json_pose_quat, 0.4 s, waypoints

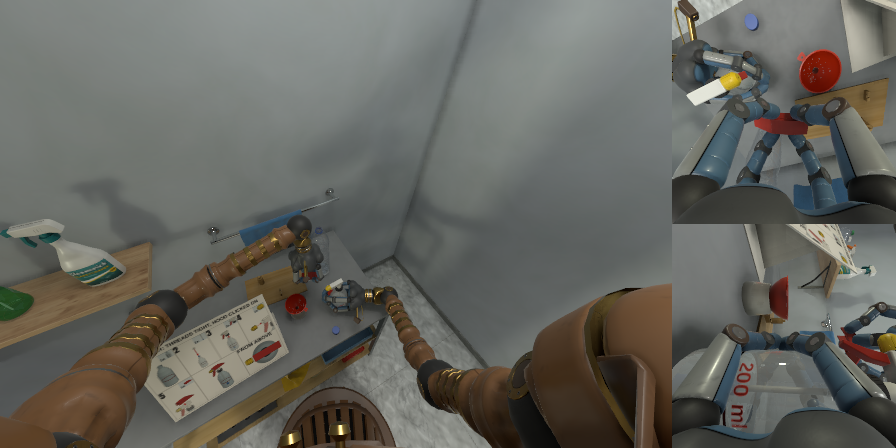R 565 -24 85, 18 98 -6, 72 -9 69, 4, tips 0 -18 174, 5 -4 173, -5 5 173, -19 2 171. L 598 29 215, -5 -3 -100, -70 72 1, 31, tips 0 26 177, 24 3 177, -2 -25 177, -26 -3 177. Base. Camera 116 -11 1038, 67 -10 -74, -14 -99 0
{"right": {"position": [0.565, -0.024, 0.085], "rotation": [0.210, -0.347, -0.641, -0.652], "gripper": 0.004, "thumb": [0.000, -0.018, 0.174], "index": [0.005, -0.004, 0.173], "middle": [-0.005, 0.005, 0.173], "ring": [-0.019, 0.002, 0.171]}, "left": {"position": [0.598, 0.029, 0.215], "rotation": [0.031, 0.376, -0.926, 0.006], "gripper": 0.031, "thumb": [0.000, 0.026, 0.177], "index": [0.024, 0.003, 0.177], "middle": [-0.002, -0.025, 0.177], "ring": [-0.026, -0.003, 0.177]}, "base": [0.000, 0.000, 0.000]}

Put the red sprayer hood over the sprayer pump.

{"right": {"position": [0.565, -0.025, 0.085], "rotation": [0.209, -0.347, -0.642, -0.651], "gripper": 0.000, "thumb": [0.000, -0.008, 0.168], "index": [-0.013, 0.000, 0.161], "middle": [0.000, -0.013, 0.160], "ring": [-0.009, 0.000, 0.166]}, "left": {"position": [0.583, -0.052, 0.247], "rotation": [0.003, 0.531, -0.848, 0.002], "gripper": 0.016, "thumb": [-0.001, 0.013, 0.170], "index": [0.009, -0.011, 0.169], "middle": [0.011, -0.008, 0.167], "ring": [-0.010, 0.011, 0.168]}}
